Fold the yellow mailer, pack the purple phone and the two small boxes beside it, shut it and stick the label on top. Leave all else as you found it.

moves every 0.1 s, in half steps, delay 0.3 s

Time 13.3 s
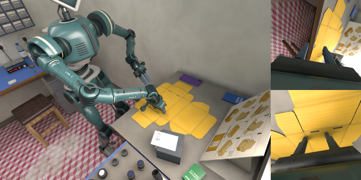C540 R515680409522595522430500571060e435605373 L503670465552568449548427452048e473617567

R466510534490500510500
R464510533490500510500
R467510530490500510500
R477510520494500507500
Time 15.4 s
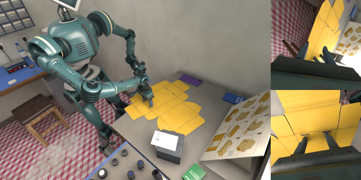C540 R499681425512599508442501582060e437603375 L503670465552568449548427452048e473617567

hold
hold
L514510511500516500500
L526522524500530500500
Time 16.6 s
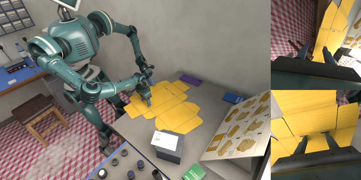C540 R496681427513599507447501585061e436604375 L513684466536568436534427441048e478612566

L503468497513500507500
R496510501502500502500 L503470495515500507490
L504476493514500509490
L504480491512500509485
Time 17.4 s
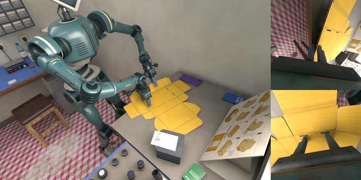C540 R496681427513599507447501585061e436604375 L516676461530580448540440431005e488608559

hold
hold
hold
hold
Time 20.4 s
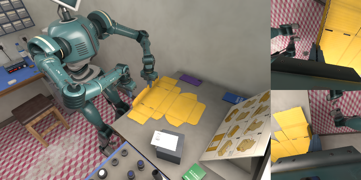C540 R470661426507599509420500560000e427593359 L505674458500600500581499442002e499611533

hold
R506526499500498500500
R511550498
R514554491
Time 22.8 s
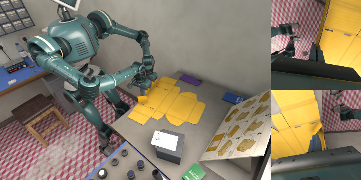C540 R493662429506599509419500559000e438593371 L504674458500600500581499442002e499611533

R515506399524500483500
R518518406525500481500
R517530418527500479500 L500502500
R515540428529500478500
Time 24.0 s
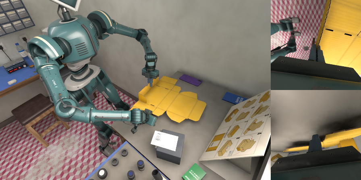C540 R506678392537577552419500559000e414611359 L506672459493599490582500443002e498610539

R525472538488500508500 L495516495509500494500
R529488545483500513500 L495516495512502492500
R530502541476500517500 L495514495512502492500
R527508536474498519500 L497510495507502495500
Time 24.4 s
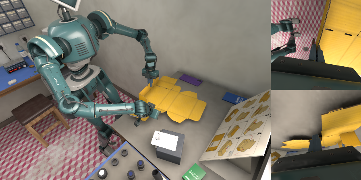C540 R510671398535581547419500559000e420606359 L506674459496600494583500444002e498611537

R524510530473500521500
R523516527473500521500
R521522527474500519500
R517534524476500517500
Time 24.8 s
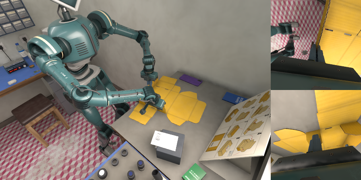C540 R516672406522593531419500559000e434602370 L505675458500600498582499443002e499611534

R516542520478500516500
R510530510488500510500
R503504503496500501512
R497464493500500498500e497474467
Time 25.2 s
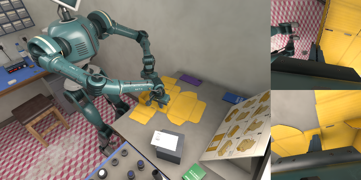C540 R520679411509599513419500559000e445601388 L505675458500600498582499443002e499611534

R496430491502500498523e489454445
R494426489504500499500
R492442490504500499519
R491466486
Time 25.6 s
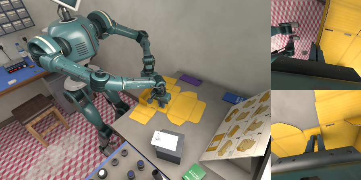C540 R520672411509599512419501559020e445596385 L505675458500600498582499443002e499611534

R491488484502500498519
R491500484
R491504484502500500519
R491506484502500500500
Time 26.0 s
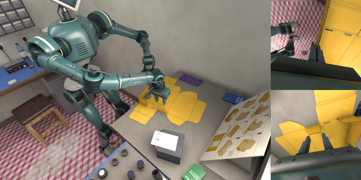C540 R518664408510599514419500559048e442592377 L505675458500600498582499443002e499611534

R491510484502500498518
R493522484
R494534489
R499548494
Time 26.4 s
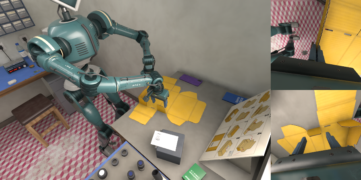C540 R516665404511598515419500559076e440593373 L505675458500600498582499443002e499611534

R502556500
R503536503
R502512502
hold
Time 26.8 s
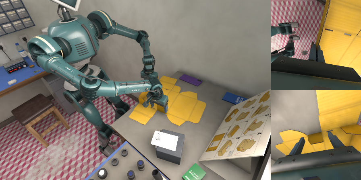C540 R515674403511598515419500559080e439598376 L505675458500600498582499443002e499611534

hold
R512502502500496500500
R520502504500494500466
R513500505
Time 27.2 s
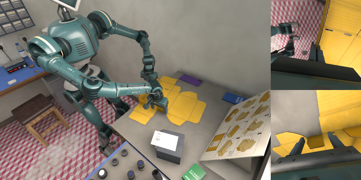C540 R515676404511598515419500559080e440599376 L505675458500600498582499443002e499611534

R504500501
hold
hold
hold
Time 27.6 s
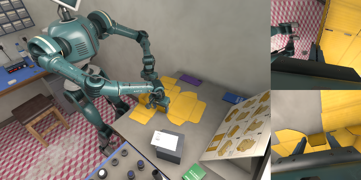C540 R518676404511598516418500557058e442600380 L505675458500600498582499443002e499611534

R500502500498500500500
R498500500490500488500
R496496501483500476500e480480457
R493494503480500471500
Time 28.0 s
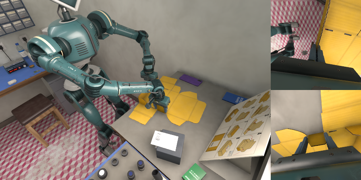C540 R518676404512598515418501557055e441599379 L505675458500600498582499443002e499611534

R493494503480500469500
R493494505480498469500
R493496505478498471500
R493496505478500471500
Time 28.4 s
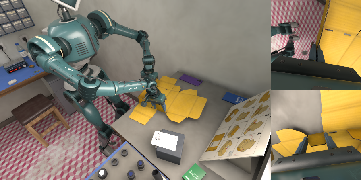C540 R516674405532595501421526555055e437595371 L505675458500600498582499443002e499611534

R491498506478498471500
R488502508478498469500
R486506509479498473510
R484508509485504495504
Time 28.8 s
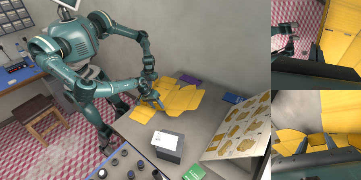C540 R515672406552584486430552549055e435596368 L505675458500600498582499443002e499611534

R484508509492510517510
R486498509498512528500
R483498511501510535507
R485496511507508536500
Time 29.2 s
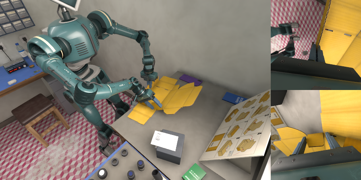C540 R512673408558578475436562545064e435598370 L505675458500600499581499442002e499611533

R487494512513504535500e517482514
R487494512519502535500e511484506
R487492512522500533504 Le503496495
R487490514522500533500
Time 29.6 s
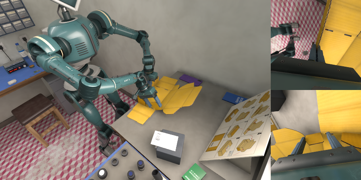C540 R509671409536590475426544551071e439595373 L505675458500600499581499441002e499611534

R487490514522500531504
R486490516524498532500
R484488517524500532506
R481490521521506527500 L506508501505494503500
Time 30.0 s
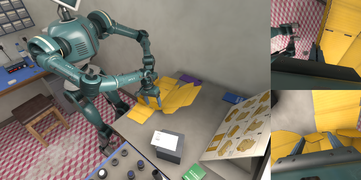C540 R507669410515598489419518556081e441593374 L505675458500600499581500441002e499610533

R481490524516512520506 L510508502507492506500
R479494530512518513500
R478498534508524510506
R476506536505526507500
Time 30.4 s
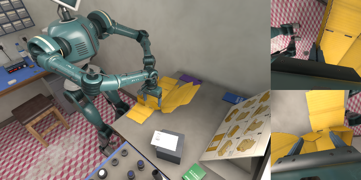C540 R504666413497600502421497561095e442594377 L505675458497600501581503442003e500610532

R476510536503526505506
R476516534503524505500
R477518530503522505500e500506502
R481520521
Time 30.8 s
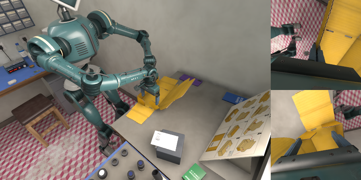C540 R501664418497600504434495575109e441594376 L505675458497600502581504442003e500610532

R490518510505504507500
R493518505
hold
R493518505507500508497
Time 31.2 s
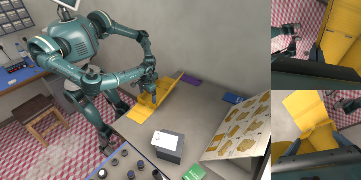C540 R499665422499600503442497581108e441594376 L505675458497600501581503442003e500610532

R488518510509504508500
R481518514510506508494
R478516516510506510500
R481514512510506510500
R488518508505506505500
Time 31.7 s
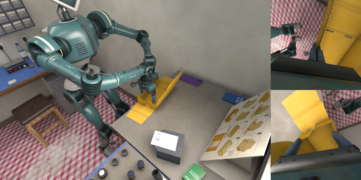C540 R498665423499600504443496582102e441594375 L505675458497600501582503442003e500610532

R493522503500504502500
R496524501496500501500
R496524499496500501500
R496520499 L508504502
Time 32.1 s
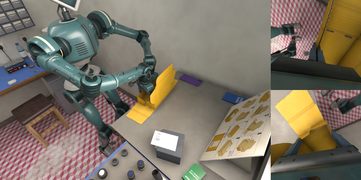C540 R496666425498600505446495584101e440595375 L505675458497600501582503442003e500610532

R496514499500500502500 L508500502
R495514493500494502500 L500498498
R496514489500490502500 L493500496500496500500
R496520491 L495504497502498500500
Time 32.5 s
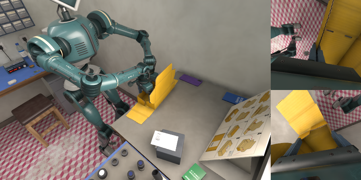C540 R496666425499600502446498584102e441595375 L505675458497600501582504442003e500610532

R495524495 L502508498
hold
R497526497
hold
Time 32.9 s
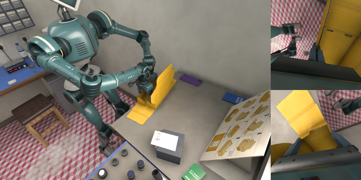C540 R496666424500600502442498582102e440595375 L504675458497600502582504442002e500611531

hold
L504508499502498500517
hold
R497524495
hold
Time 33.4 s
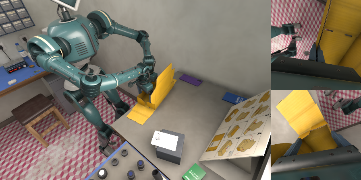C540 R495666424500600502443498582102e440595375 L504675458497600502582504442003e500611531

L502482502498500500500
L503446505497502497500
L506430520495502497493
L507444542492500500500
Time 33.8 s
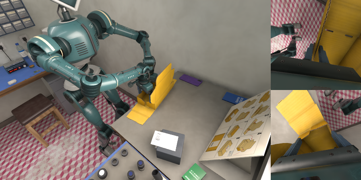C540 R495666425499600502442498582102e440595375 L504675458497600502582504443019e500611532

L511470566491500504480
L514490579490500508500
L521512576491500506500
L529536565495500505500
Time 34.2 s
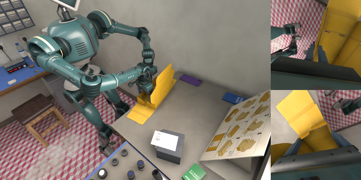C540 R495666425499600502442498582102e440595375 L505662465498600497582500442008e499604544

L532550543
L532552515500500500500
L536540493
L545518479
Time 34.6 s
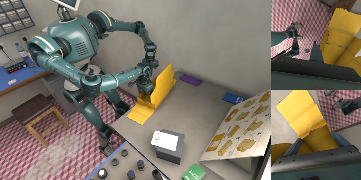C540 R495666425499600502442498582102e440595375 L510667480494599491582500442000e494601557

L548504467
L540502455
L526502446
L508500442
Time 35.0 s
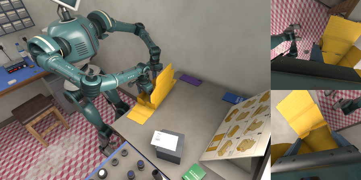C540 R495666425499600502442498582102e440595375 L518673479494599491581500442000e496604551

L490500443
L474502448
L459502461e505506478
L446502474
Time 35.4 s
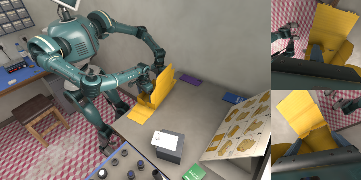C540 R495666425499600502443498582102e440595375 L521673467494599492582500442000e499607540

L455502489
L478502495500500502500
hold
hold
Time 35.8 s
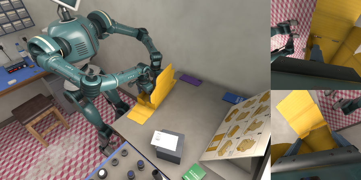C540 R495666425499600502443498582102e440595375 L512673460495599492581499442000e499609538

hold
hold
L502504498
hold
hold
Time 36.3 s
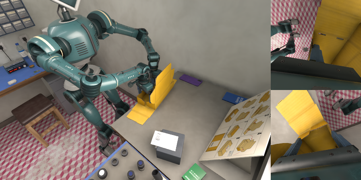C540 R495666425499600502443498582102e440595375 L510673460494599491582500442000e499609538

hold
L516464499
L534430503498500502500
L552434513487500503500
L564460524476500507500
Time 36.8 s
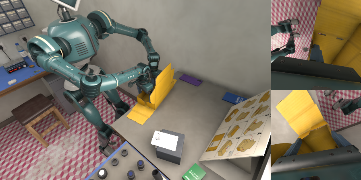C540 R495666425499600502443498582102e440595375 L511673460494599491582500442000e500608538

L570482529469500510500
L570494527467500509500
L572502517467500509500
L574508506467500511500
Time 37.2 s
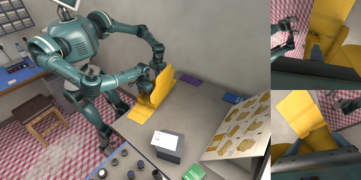C540 R495666425499600502443498582102e440595375 L522660463490597479582496442000e499603546

L578514488471500512500
L580516472478500510500
L581514456487500505500
L574512448
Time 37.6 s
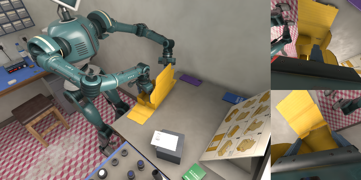C540 R495666425499600502443498582102e440595375 L538660467482588455582488444000e498605545

L541526460
L508544479
L491552492501498496500
L482546496500496492500e488518526
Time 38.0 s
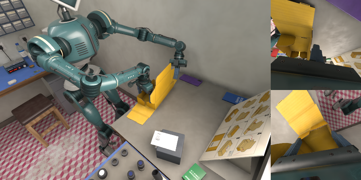C540 R495666425499600502443497582102e440595375 L553663457478582447583487445000e503607526

L477530513500494482500
L470514526498492473500
L466504526498490469500
L463502519501492467500
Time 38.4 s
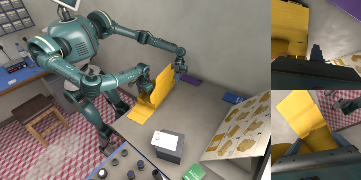C540 R495666425499600502443497582102e440595375 L550672456483583447583483447000e500610531

L459502510507492469500
L457502501512492472500
L457500491518494475500
L459502483523494478500
